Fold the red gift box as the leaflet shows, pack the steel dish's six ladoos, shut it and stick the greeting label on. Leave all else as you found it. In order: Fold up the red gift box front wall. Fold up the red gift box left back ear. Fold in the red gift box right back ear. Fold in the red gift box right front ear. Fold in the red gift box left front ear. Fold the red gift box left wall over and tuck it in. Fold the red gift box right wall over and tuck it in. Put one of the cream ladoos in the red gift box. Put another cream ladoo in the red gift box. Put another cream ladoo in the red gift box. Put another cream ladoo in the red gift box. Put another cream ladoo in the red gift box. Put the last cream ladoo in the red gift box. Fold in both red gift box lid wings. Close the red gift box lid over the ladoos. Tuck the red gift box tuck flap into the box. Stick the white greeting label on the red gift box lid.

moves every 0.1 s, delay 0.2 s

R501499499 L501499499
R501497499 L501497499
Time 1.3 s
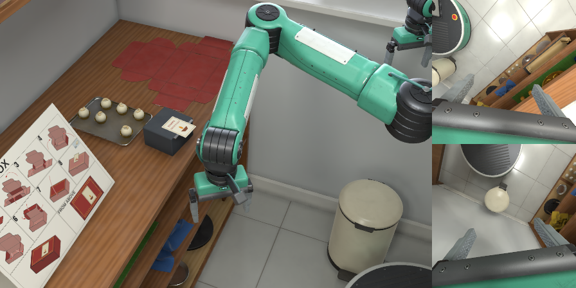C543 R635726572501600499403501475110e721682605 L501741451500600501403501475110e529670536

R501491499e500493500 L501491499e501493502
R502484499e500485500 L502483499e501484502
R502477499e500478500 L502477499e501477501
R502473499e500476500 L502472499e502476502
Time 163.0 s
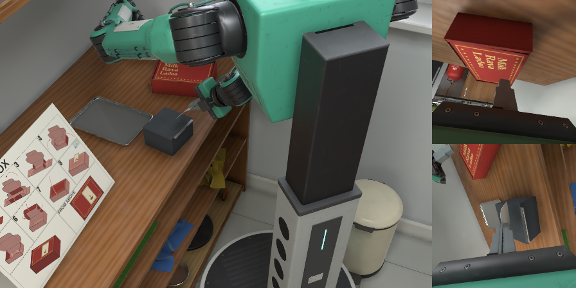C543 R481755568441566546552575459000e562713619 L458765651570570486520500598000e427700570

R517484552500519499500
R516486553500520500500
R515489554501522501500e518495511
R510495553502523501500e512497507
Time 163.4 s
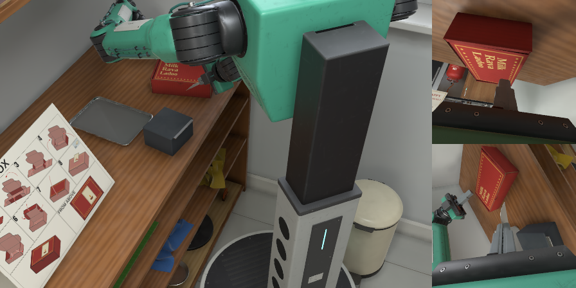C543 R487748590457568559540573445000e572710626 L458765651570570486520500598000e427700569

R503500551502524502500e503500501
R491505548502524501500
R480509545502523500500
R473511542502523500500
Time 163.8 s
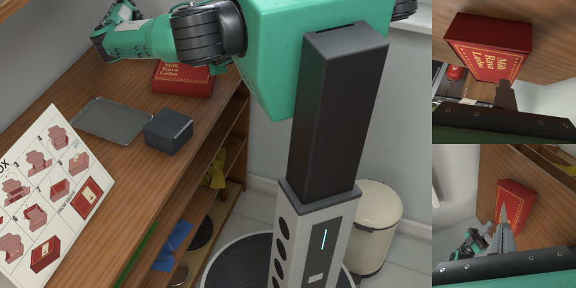C543 R490747613478567571518575436000e577709629 L458765651570570486520500598000e427700569

R471512539501522500500
R475514534501519500500
R481517526501515500500
R489523515501508501500e481502486
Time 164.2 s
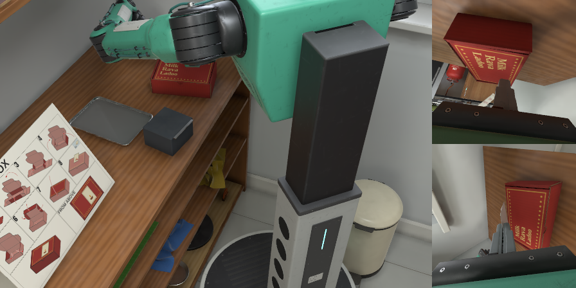C543 R478752631503565576497576435000e565711622 L457765651570570486520500598000e427700569

R496525505e490504491
R500517500500500501500
hold
R500500498
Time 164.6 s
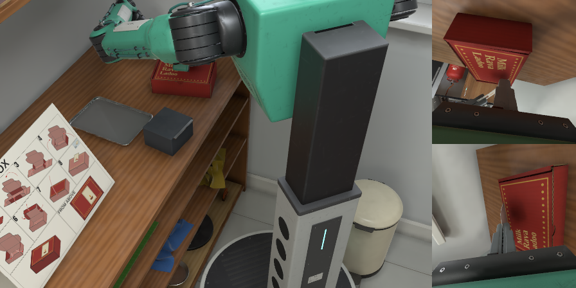C543 R474762638512564576490577436000e557712616 L458765651570570485520500598000e427700569

hold
L502499498
R502501498500499500500 L504499496500501501500
R503504496500498500500 L507500493500502501500
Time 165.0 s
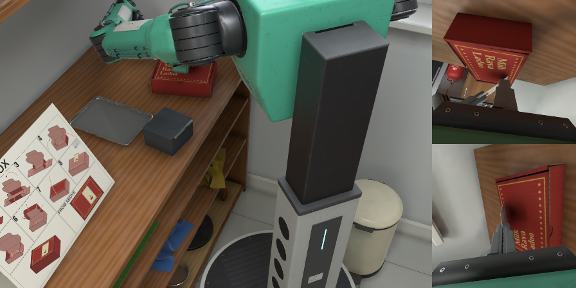C543 R473763637511565575490576436000e557712616 L458765651570570486520500598000e427700569

R502507496 L509500493
R501509496 L511501496
R500511496 L514503497e503501502
R500511495 L517505497
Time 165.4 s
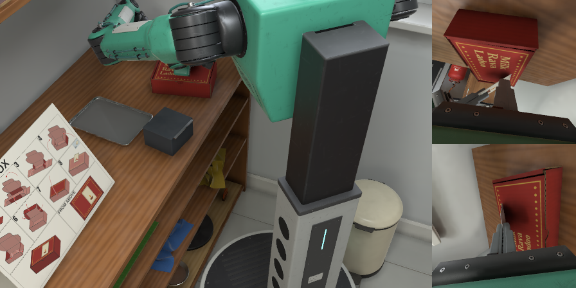C543 R474765636510565576491576436000e558713615 L460765649569571484522500598000e426701568

R501511494 L520506496
R501511493 L523507496
R501511494 L522507496
R500510496 L518508497
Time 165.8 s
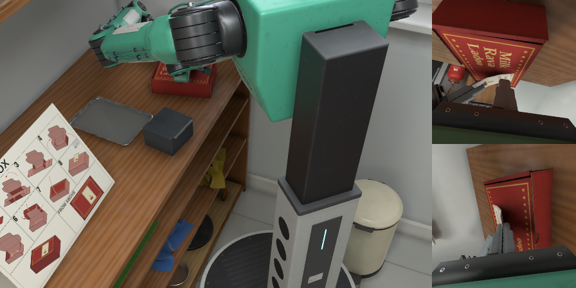C543 R474771634510565576491576436000e557715613 L467768648569571484522500598000e426702567

R500506498 L512509498
L507508499
L503507499
L502507498
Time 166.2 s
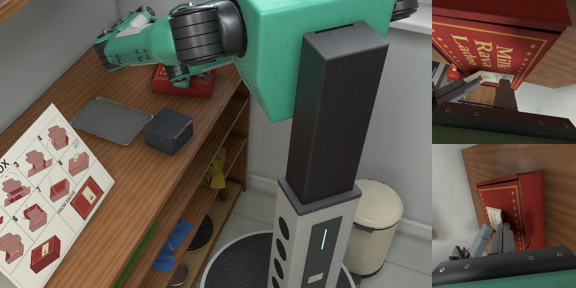C543 R473774633510565576491576436000e556717611 L474772648569571484522500598000e428705567

R501499499500500500500
hold
hold
R501499499500500500513
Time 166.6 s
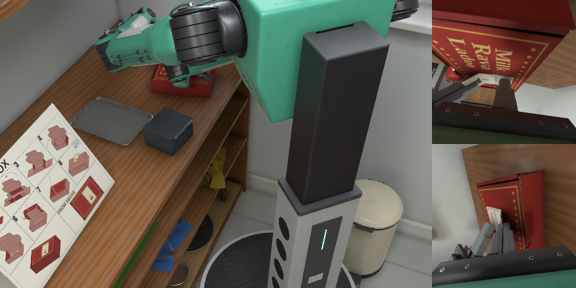C543 R473774633510564576491576436000e556717610 L474773648569571484522500598000e429706567

hold
R501500498
hold
R500500493
R499499483
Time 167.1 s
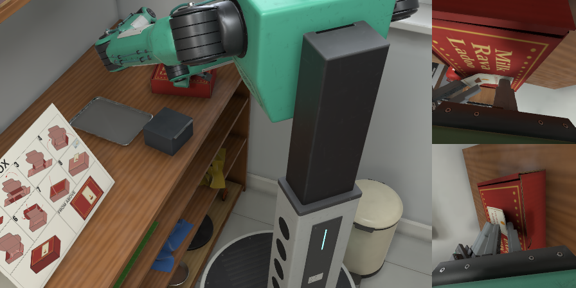C543 R473774633511564576491577437012e556717610 L474773648569570484522500598000e430706567

R499496475
R502491475
R508481477
R516470477e507497509
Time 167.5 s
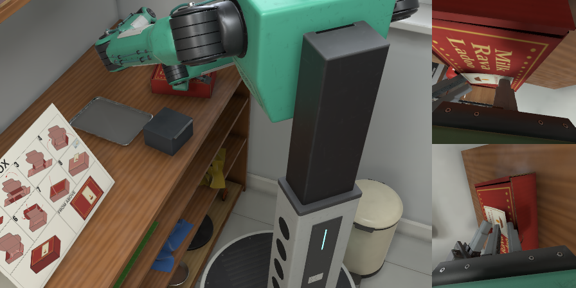C543 R473773626510564576491577436013e555718608 L474773648569570484522500598000e430706567

R518467479e507495511 L502503498
R515473484 L502500498
R510478487500500500500e494476518 L501496498
R508485491e487463523 L500494489
